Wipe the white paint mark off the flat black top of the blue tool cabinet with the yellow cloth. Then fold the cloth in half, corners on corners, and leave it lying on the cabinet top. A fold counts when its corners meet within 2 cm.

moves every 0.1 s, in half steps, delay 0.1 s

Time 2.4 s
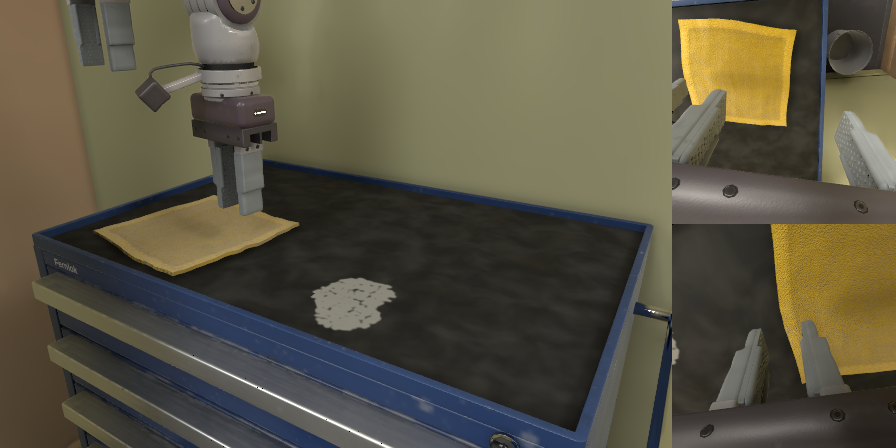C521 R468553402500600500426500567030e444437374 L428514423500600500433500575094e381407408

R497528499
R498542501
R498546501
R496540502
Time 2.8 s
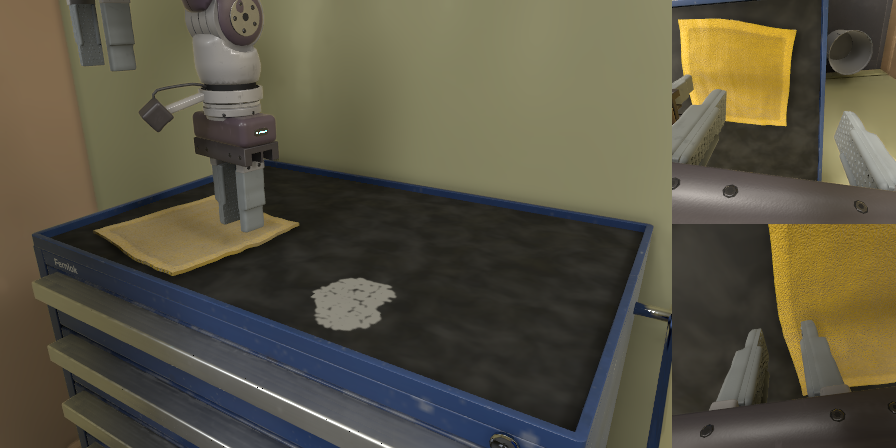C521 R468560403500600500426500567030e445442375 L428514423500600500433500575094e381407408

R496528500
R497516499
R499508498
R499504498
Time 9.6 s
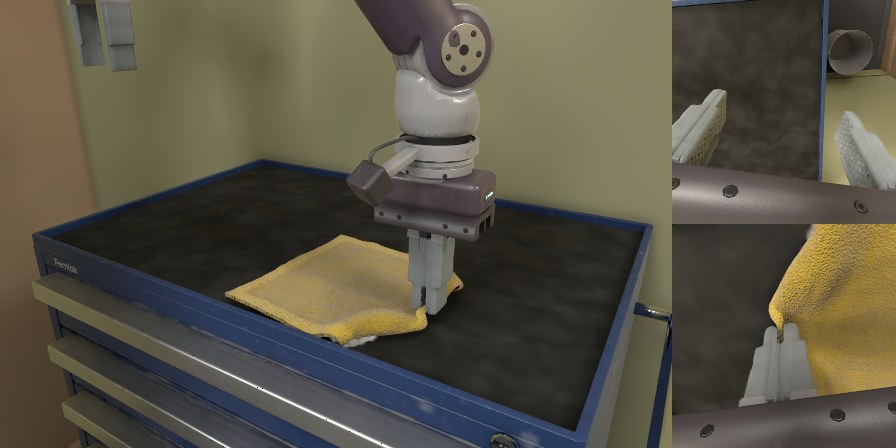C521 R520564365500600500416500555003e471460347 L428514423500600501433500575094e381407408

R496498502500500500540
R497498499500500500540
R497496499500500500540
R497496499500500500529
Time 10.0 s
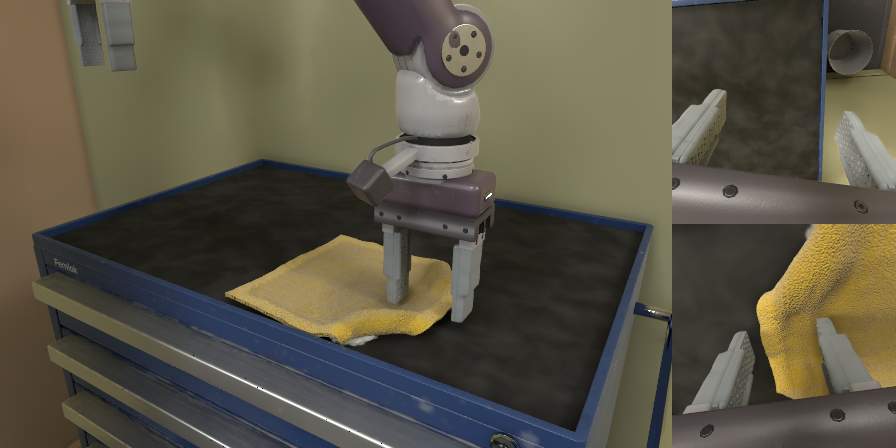C521 R520565365500600500416500555070e471460348 L428514423500600501433500575094e381407408

hold
R497494499
R496486502
R492474502500504500500
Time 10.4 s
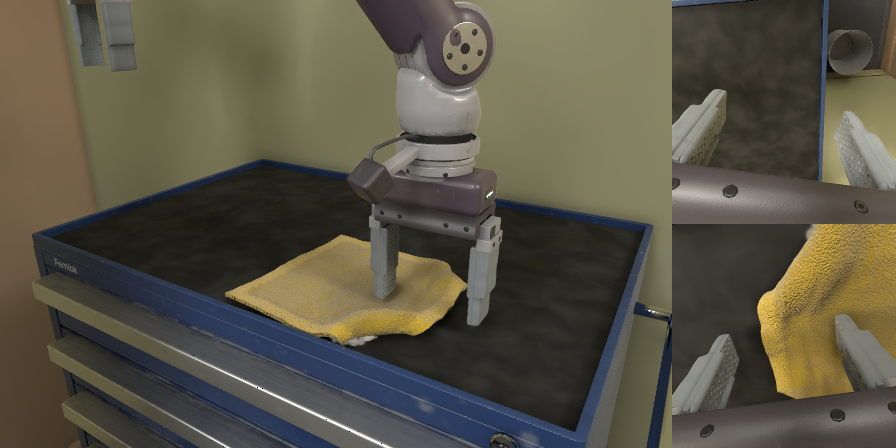C521 R520564365500600500416500555084e471460347 L428514423500600501433500575094e381407408

R485460506500512500500
R476456511500526500500
R463468516500552500500
R456482519500572500500
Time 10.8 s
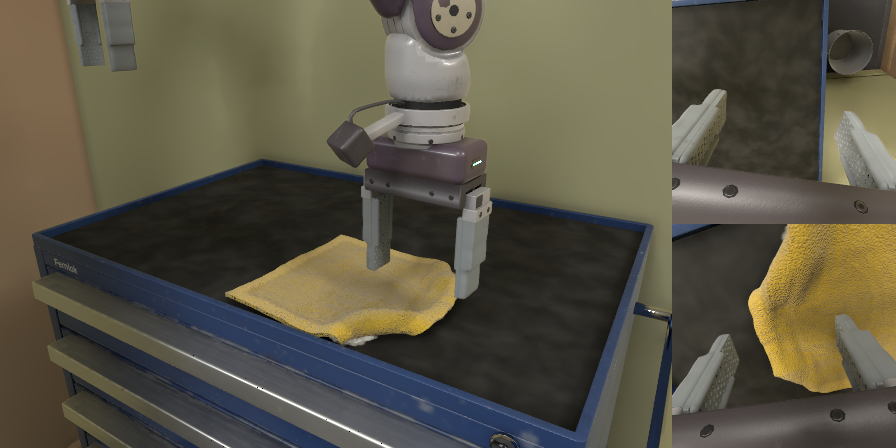C521 R515556367500600500429500571084e469451349 L428514423500600501433500575094e381407408

R459492517500580500500
R465498515500582500500
R468500513500582500500
R468500513500582500500
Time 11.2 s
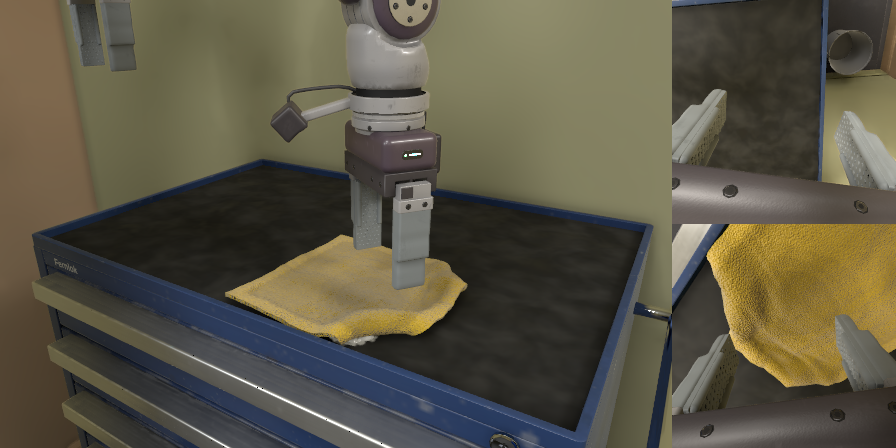C521 R508556370500600499481501598084e466447351 L428514423500600501433500575094e381407408

R465504515502582499500
R463508516502582499500
R461516517501578502500
R465518515500570500500
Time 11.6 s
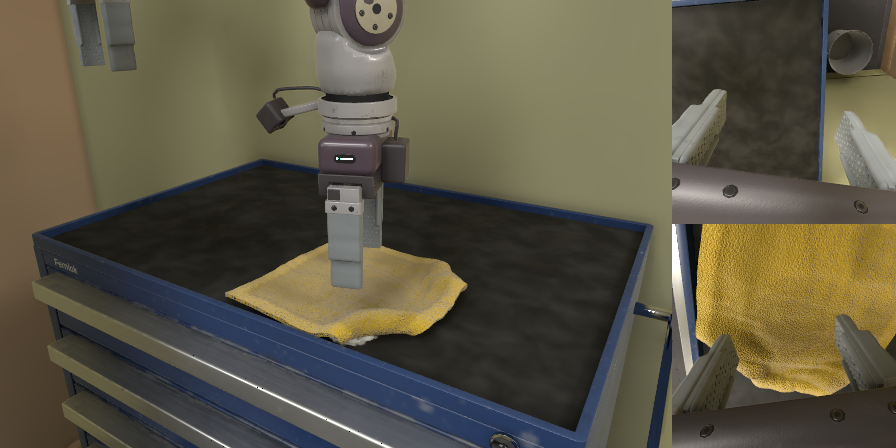C521 R501558373500600500538500592084e463446354 L428514423500600501433500575094e381407408

R472518511500552500500
R481510508502530499500
R490504503502512499500
hold
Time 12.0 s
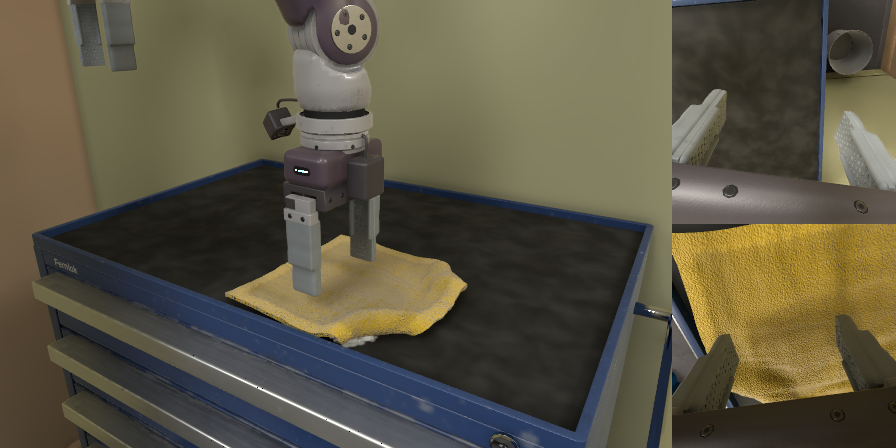C521 R497561375500600500561500580084e462447356 L428514423500600500433500575094e381407408

R497498499500500500500
hold
hold
hold
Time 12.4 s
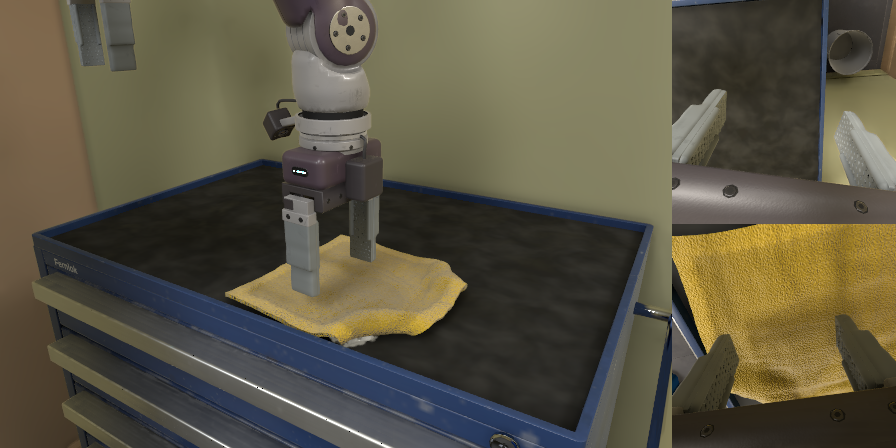C521 R497561375500600500561500579084e462447356 L428514423500600501433500575094e381407408

hold
hold
R497500499
R498512496
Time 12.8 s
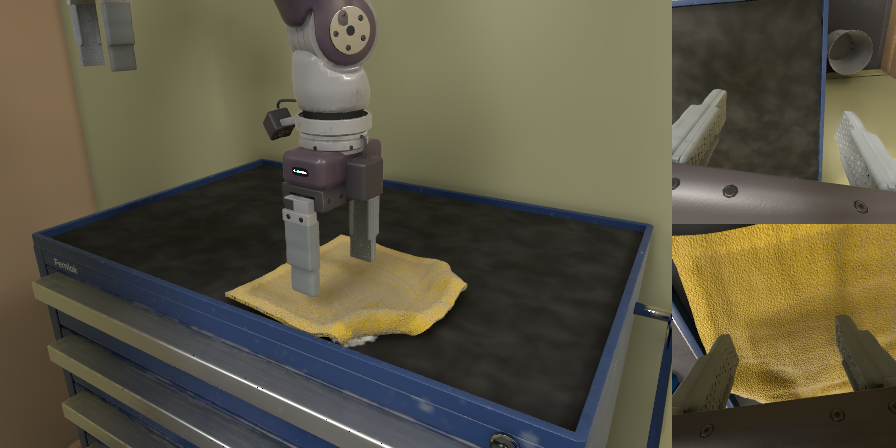C521 R497561375500600500561500579084e462447356 L428514423500600501433500575094e381407408

R497522495
R497526495
R497524495
R496516497
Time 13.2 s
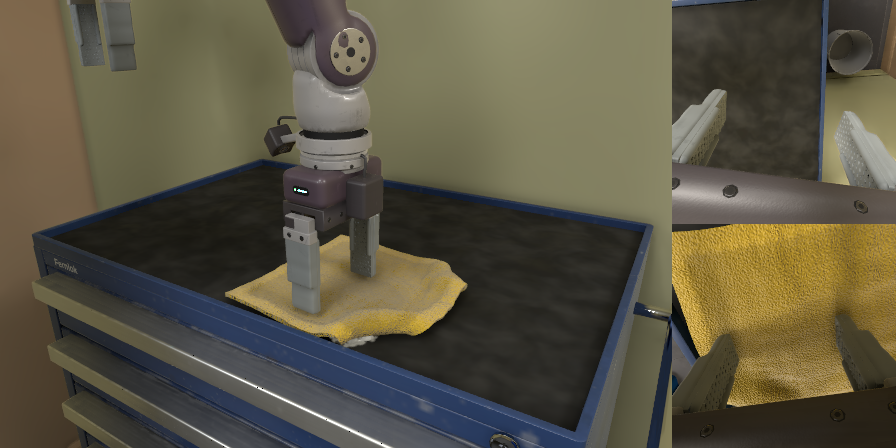C521 R498567374500600500561500579084e464451356 L428514423500600501433500575094e381407408

R502510495
R524508480500498500500
R544506465501494502500
R558506455501492502500
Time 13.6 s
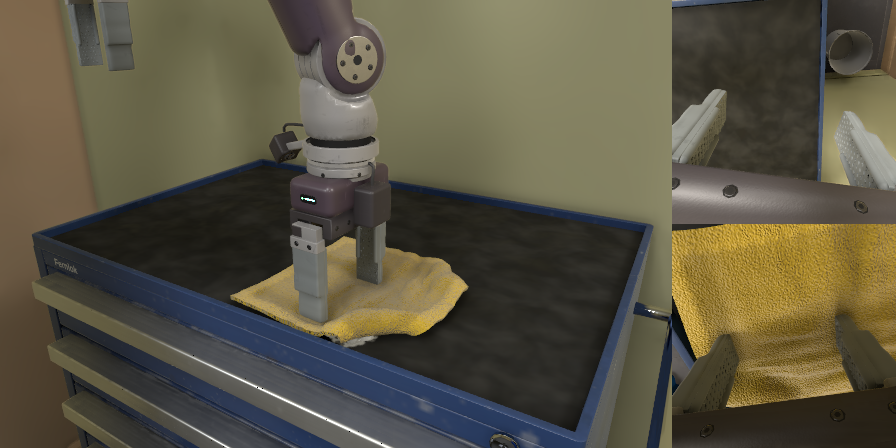C521 R502567371500600500559500580084e466453353 L427514424501600500433500575094e381407408

R559506454500492500500
R557506453499492498500
R556506461499494498500
R550506484
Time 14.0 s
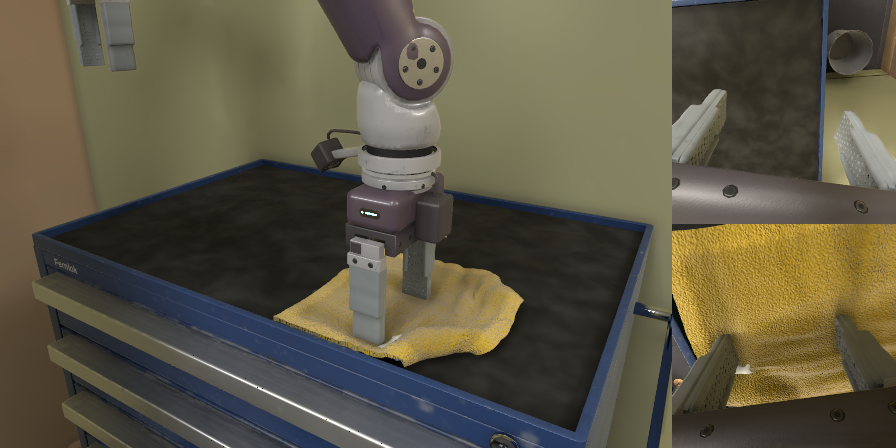C521 R514567362499600501555500584084e471458346 L428514423501600500433500575094e381407408

R547506515
R550506555
R550506580
R533506582498500496500
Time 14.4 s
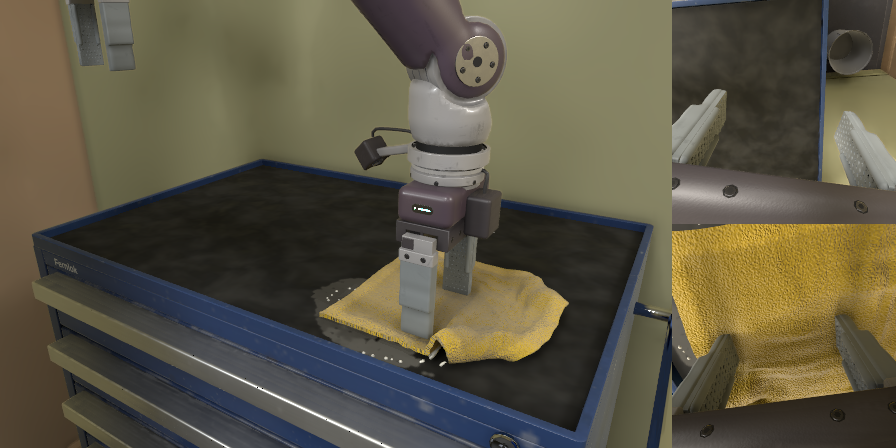C521 R525567371499600500555500584084e472470350 L428514423501600501433500575094e381407408

R509506563497500495500
R477506524499498498500
R452506483502498504500
R435506442
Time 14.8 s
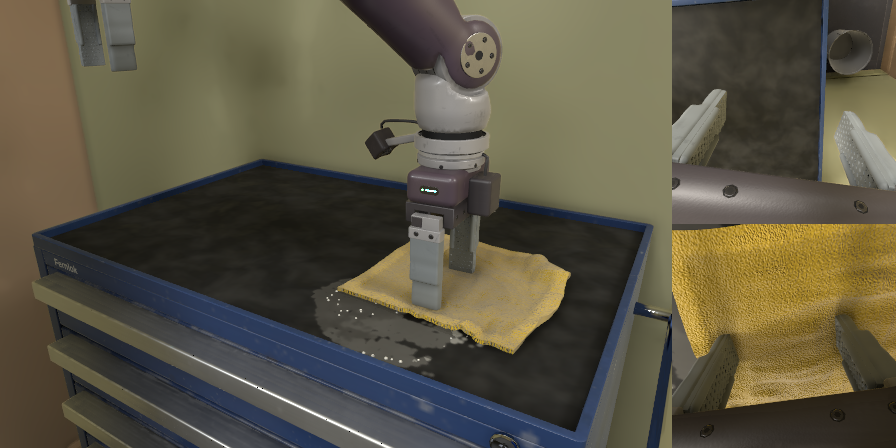C521 R523567377501600500554500584084e471470354 L428514424500600500433500575094e381407408

R429504423
R430504433
R441506462
R466506505
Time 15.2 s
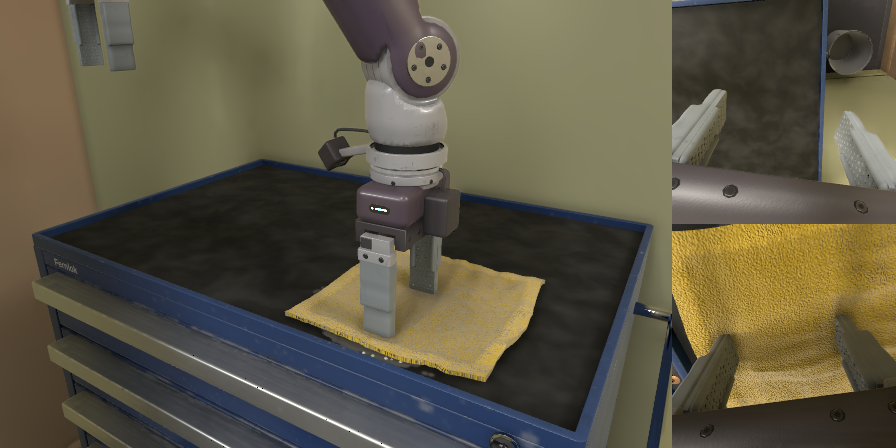C521 R512567366501600500554500584084e470458349 L428514423500600501433500575094e381407408

R493506545
R523506576
R539506588
R530506581
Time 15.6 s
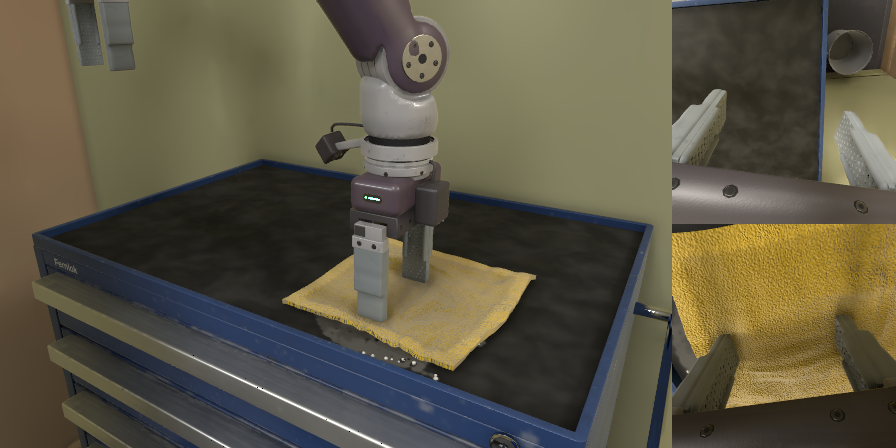C521 R515567378500600499555501584084e469463356 L428514423501600501433500575094e381407408

R508506561
R477506524
R452506483
R434506445
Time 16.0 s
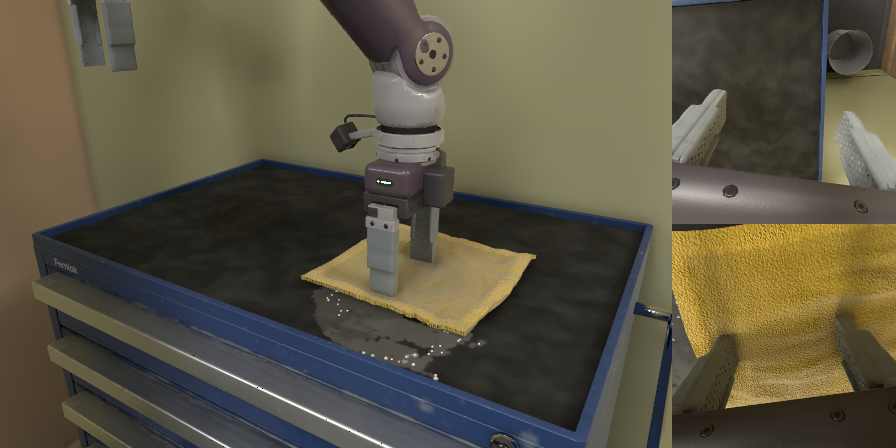C521 R515567385500600500554500584084e468466359 L428514423500600501433500575094e381407408

R429504423
R431504431
R441506459
R466506505
